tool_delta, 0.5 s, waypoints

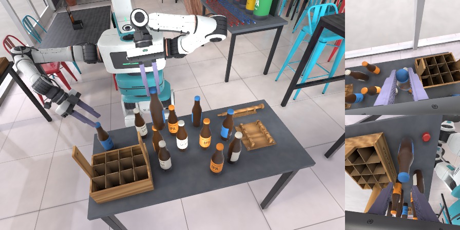R -424 683 634, 57 82 -3, 7 0 100, 48. L -107 479 576, 12 83 -55, -98 1 -20, 29. Base. Camera 936, -5 73 68, 100 7 0

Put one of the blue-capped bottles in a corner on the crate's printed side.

R500500500500500500500 L525603473500501501471 B500500500
